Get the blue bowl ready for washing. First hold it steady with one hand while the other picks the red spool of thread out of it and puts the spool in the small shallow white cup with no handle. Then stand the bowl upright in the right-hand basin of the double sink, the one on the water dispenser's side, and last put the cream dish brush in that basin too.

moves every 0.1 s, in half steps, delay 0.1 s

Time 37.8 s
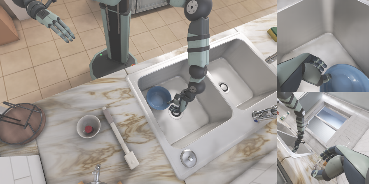C567 R446611354556577470554439442045t513511605i517568605m504568606r490568602e366547417 L563675306444579525454445570023t513478604i517443605m502443605r490447602e562578366

L498394499500532500500t500512500i500489500m501489500
L496392499498538499500t500512500i500489500m501489500r500488500
L493396499498540499500t500509500i500492500m501491500r500489500
L485408496495538496500
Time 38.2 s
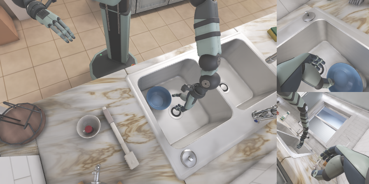C567 R446611354556577470554439442045t513511605i517568605m504568606r490568602e366547417 L563654306451579537471446579051t512492605i517428606m503429605r489431602e560566368

L477422490492536497500
L468440486487536497500
L462452483484536498500
L458464483482534497500
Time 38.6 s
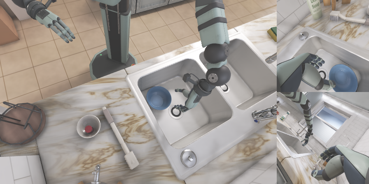C567 R446611354556577470554439442045t513511605i517568605m504568606r490568602e366547417 L557638302465584542495453588057t512495604i517426605m503425605r489425602e555556369

L453472482481532495500
L450482479478530496500
L447488477475530496500
L446492476475528496500
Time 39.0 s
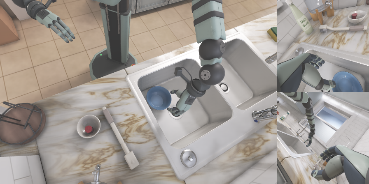C567 R446611354556577470554439442045t513511605i517568605m504568606r490568602e366547417 L549634298476590537513465593057t512495604i517426605m503425605r489425602e553553369

L444494477475528496500
L444496477475528496500
L444496477475530496500
L447496477474530498500
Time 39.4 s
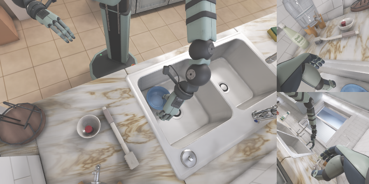C567 R446611354556577470554439442045t513511605i517568605m504568606r490568602e366547417 L538634292485596524532481593057t512495604i517426605m503425605r489425602e549551368

L447496477476530499500
L447496477477528497500
L446496476475528496500
L446498478475528496500
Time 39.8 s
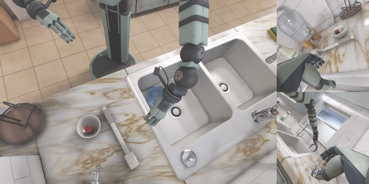C567 R446611354556577470554439442045t513511605i517568605m504568606r490568602e366547417 L526634285491599508553498585057t512495604i517426605m503425605r489425602e545552365

L446496478475528496500
L447496477475528496500
L447496477474530498500
L447498477474530498500
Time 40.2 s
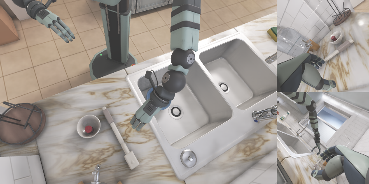C567 R446611354556577470554439442045t513511605i517568605m504568606r490568602e366547417 L516633279494600493568509573057t512495604i517426605m503425605r489425602e541554363

L449498478475528496500
L449498478475528496500
L450496479477528497500
L456498481480524497500
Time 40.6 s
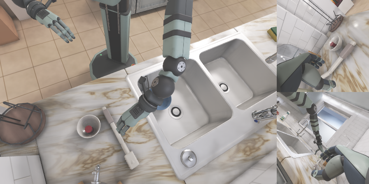C567 R446611354556577470554439442045t513511605i517568605m504568606r490568602e366547417 L505633273493597477582519554057t512495604i517426605m503425605r489425602e537558359

L464498485481520498500
L473496489486514499500
L484498495491510498500
L490498500
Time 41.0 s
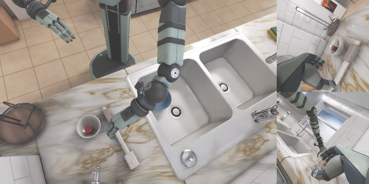C567 R446611354556577470554439442045t513511605i517568605m504568606r490568602e366547417 L498633269491594467589523540057t512495604i517426605m503425605r489425602e534563356

hold
hold
hold
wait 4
L498516499t500495500i500503500m500504500r500503500
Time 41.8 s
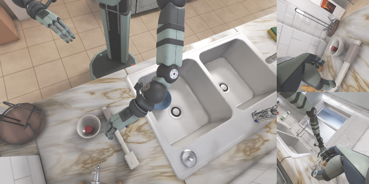C567 R446611354556577470554439442045t513511605i517568605m504568606r490568602e366547417 L497633269491594466589523539057t512495604i517426605m503425605r489425602e533564355

L498536493500498500500t500494500i500505500m500505500r500505500
L500548490500496500500t500494500m500505500r500505500
L500546490t500495500i500505500m500505500r500505500
L499542494t500496500i500505500m500505500r500505500
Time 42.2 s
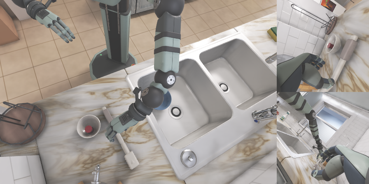C567 R446611354556577470554439442045t513511605i517568605m504568606r490568602e366547417 L498641267491594466589523540047t513490604i517430605m504430605r489430602e532569354

L500536497500498500500t500496500i500505500m500505500r500505500
L498530499t500496500i500505500m500505500r500505500
L497526500t500496500i500505500m500505500r500505500
L496516502t500496500i500505500m500505500r500505500
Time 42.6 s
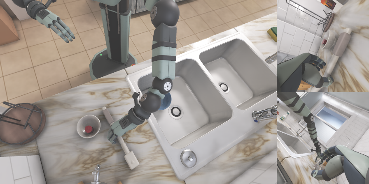C567 R446611354556577470554439442045t513511605i517568605m504568606r490568602e366547417 L498649266492594466588523541036t513485604i517437605m504436605r490436602e531577352

Lt500496500i500505500m500505500r500505500
Li500505500m500505500r500505500
Lt501496500i500505500m500505500r500505500
Lt501495500i500506500m500505500r500505500
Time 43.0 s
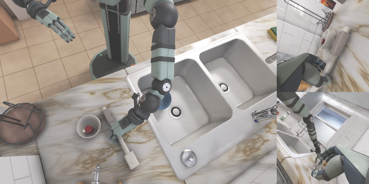C567 R446611354556577470554439442045t513511605i517568605m504568606r490568602e366547417 L497649266492594466588523541027t512482604i517443605m504443605r490442602e531579351

L500502503i500506500m500505500r500505500
Lt501495500i500506500m500505500r500505500
Lt501495500i500506500m500505500r500505500
Lt501497500i500501500m500505500r500505500
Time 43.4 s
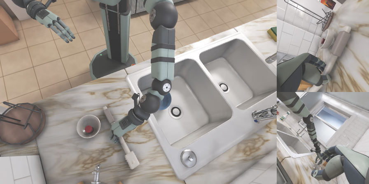C567 R446611354556577470554439442045t513511605i517568605m504568606r490568602e366547417 L497650265492594466588523541017t512478605i517449606m504449605r490448602e531579351

Li500503499m499500500r500506500
L499502504t502485496i500509497m500503498
L499502504t504473490i499516494m500506497r500504498
Lt505466484i499519491m501509495r501506497
Lm501508496
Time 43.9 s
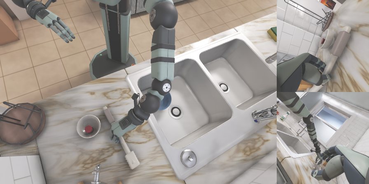C567 R446611354556577470554439442045t513511605i517568605m504568606r490568602e366547417 L497650265492594466588523541013t512477604i517451606m503451605r489452603e531579351

Lt504467485i500520491m501509496
hold
L499496504
L499478504
L504454505500498500500
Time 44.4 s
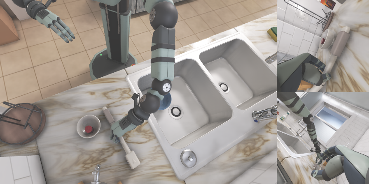C567 R446611354556577470554439442045t513511605i517568605m504568606r490568602e366547417 L497649265492594466588522541012t512476604i515451605m504451605r489453602e531579351

L521426512499492502500t502473489i502517493m500506497r500503499
L542416520500482503500t501476491i502516494m500505498e534420529
L566434529500472503500t500474490m500506498
L584462532503466502500t501471487i497517492m500508496
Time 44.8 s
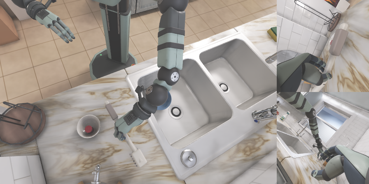C567 R446611354556577470554439442045t513511605i517568605m504568606r490568602e366547418 L503635267493594465584524549013t513476604i519451606m504451605r489454602e535566355

L591484533503462502500t502468486i498519491m500509496r501503499
L592494531502462504500t503467485i500521490m500510495
L592498531502462504500i503522490
L593498534503462502500
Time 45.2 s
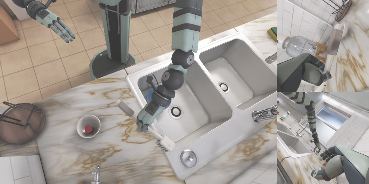C567 R446611354556577470554439442045t513511605i517568605m504568606r490568602e366547418 L523632274500594466567525570012t512476604i516451606m504451605r490455602e544555364

L590496534503462502500
L591496533502462504500t501473489i499516493m500507496r500501500
L591498533502462504500t501475491i499515494m500507497
L591498533502462504500
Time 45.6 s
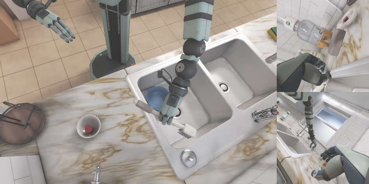C567 R446611354556577470554439442045t513511605i517568605m504568606r490568602e366547418 L543632280506595469544525586013t512476604i518451606m504451605r490454602e552550371

L592496531503462502500t501474490r500502499
L592498531503462502500t502471488i498517493m500509496r500503499
L591506533502462504500t503468485i498519491m500509495e527502521
L590518531500462503500t503467484i499520490m501510494e528512516
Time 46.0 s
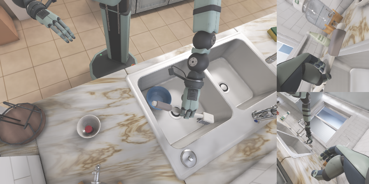C567 R446611354556577470554439442045t513511605i517568605m504568606r490568602e366547418 L562633287512596474518524595013t512476604i516451606m503451605r489455602e558548377

L584540529500464503500i501521490m501510495
L572562525503468502500r501504499
L554580519502478501500i498519491r501504498
L533592513502486501500
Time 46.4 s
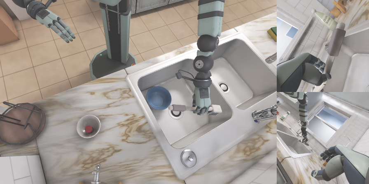C567 R446611354556577470554439442045t513511605i517568605m504568606r490568602e366547418 L580646293516596479492523597012t512476604i517452605m503451605r490454602e565555378

L515598507500492500500
L505598504
L499590504
L498580503e500570477
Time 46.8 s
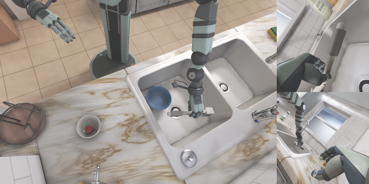C567 R446611354556577470554439442045t513511605i517568605m504568606r490568602e366547418 L583664294517597480489522597012t512476604i517452606m503451605r490454602e566567373

L496560502
L498540503
L496516502
L498502503
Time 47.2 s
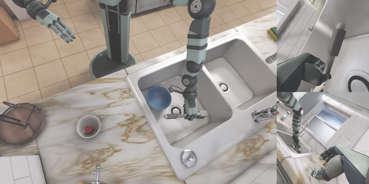C567 R446611354556577470554439442045t513511605i517568605m504568606r490568602e366547418 L583676294517596479489523597012t512476604i517452606m503451605r490454602e566578369

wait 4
L499496502
hold
L497496500
hold
hold
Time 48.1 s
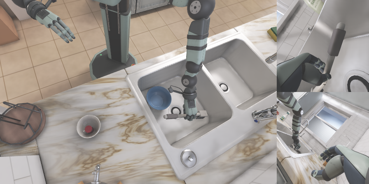C567 R446611354556577470554439442045t513511605i517568605m504568606r490568602e366547418 L583676293517596479489523597012t512476604i517452606m503451605r490454602e565579369

hold
L499514504
L499532504
L498544503
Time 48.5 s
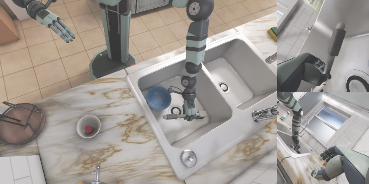C567 R446611354556577470554439442045t513511605i517568605m504568606r490568602e366547418 L583679294517596479489523597012t512476604i517452606m503451605r490454602e565579369

L499542502499500502500
L500536503
L499530504r500502499
L499528504r500501500
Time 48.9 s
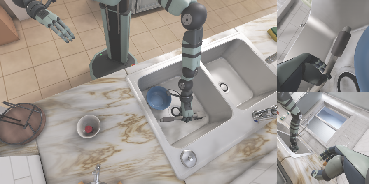C567 R446611354556577470554439442045t513511605i517568605m504568606r490568602e366547418 L583687293517596479489523597013t512477604i517452606m503451605r490454601e562587366

L499526504r500500501
L502516504r500499502
Lt504466484r500498502
L499502504
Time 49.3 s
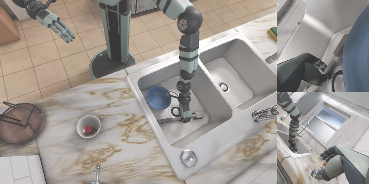C567 R446611354556577470554439442045t513511605i517568605m504568606r490568602e366547417 L583691293518596479489523597013t511477604i517451606m503451605r490453600e560592365

hold
L499500504502500504500t503474490i499515493m500508496r500498502
Lt501491498i500505498m500503499r500500501
L499498504t500501500i501500500m500499500r500500501
Li501499500r500499500
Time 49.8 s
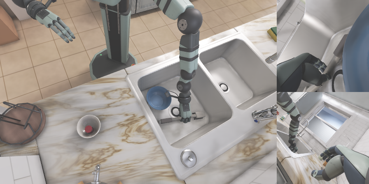C567 R446611354556577470554439442045t513511605i517568605m504568606r490568602e366547417 L583691293518596479489523597014t511477605i516451606m503451605r490453599e560592365

L499496504i500499500m500499500
Lt500500499i500499500m500499500r500498500
L499490502t500502500i500497500m500497500r500496501
L498474503t501505499i500492499m500493499r500492502
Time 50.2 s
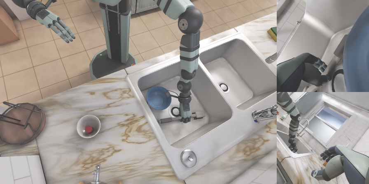C567 R446611354556577470554439442045t513511605i517568605m504568606r490568602e366547418 L583691294516597480489522597018t511479604i517449606m503449606r490452599e561591365

L498454506t501506500i500490500m500491500r500488502
L497434510498500499500t501507500i500489500m500490500r500488502
L495418514497500500500t501508500i500490500m500489500r500487502
L493412519494500501500t501505501r500490501
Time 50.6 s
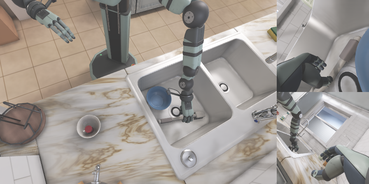C567 R446611354556577470554439442045t513511605i517568605m504568606r490568602e366547418 L582683294516596479489523597033t512485604i517439606m503440605r490440601e564583367

L490410523493500499500t500502500r500495500e527430544
L488406529490500500500r500499500
L484400531487502500500
L483400535483502499500
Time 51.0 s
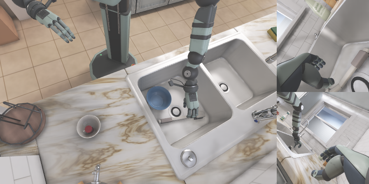C567 R446611354556577470554439442045t513511605i517568605m504568606r490568602e366547417 L580662299516595473489528595044t512489604i517432606m503432605r490432602e570564379

L482402539483502499500e480418530
L482406539482500501500e455416513
L482408537482500501500e437420499
L484420533484500501500e436434494
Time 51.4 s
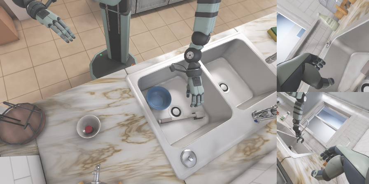C567 R446611354556577470554439442045t513511605i517568605m504568606r490568602e366547418 L577644305515591463490539591044t512489604i517432606m503432605r490432602e565550383

L486434527487502500500e443450492
L490452523490502500500e453470489
L493468515494500501500e463482489
L495482509497500500500e479492491
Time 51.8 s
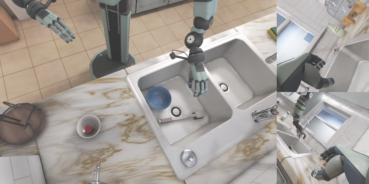C567 R446611354556577470554439442045t513511605i517568605m504568606r490568602e366547417 L574630311515587454490548587044t512489604i517432606m503432605r490432602e553539382

hold
hold
hold
hold
hold
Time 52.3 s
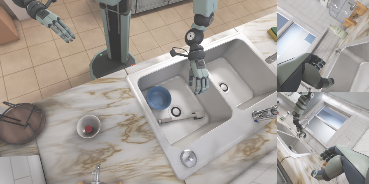C567 R446611354556577470554439442045t513511605i517568605m504568606r490568602e366547417 L574628311515587453490549587044t512489604i517432606m503432605r490432602e551537381

L498500503
hold
hold
hold
hold
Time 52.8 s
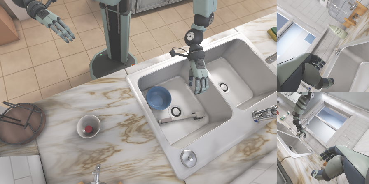C567 R446611354556577470554439442045t513511605i517568605m504568606r490568602e366547417 L573628311515587453490549587044t512489604i517432606m503432605r490432602e551538381

hold
hold
hold
hold
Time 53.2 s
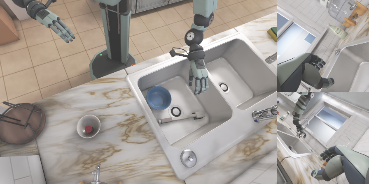C567 R446611354556577470554439442045t513511605i517568605m504568606r490568602e366547417 L573628311515587453490549587044t512489604i517432606m503432605r490432602e551538381

hold
hold
hold
hold
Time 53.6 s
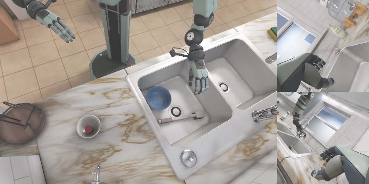C567 R446611354556577470554439442045t513511605i517568605m504568606r490568602e366547417 L573628311515587453490549587044t512489604i517432606m503432605r490432602e551538381

done
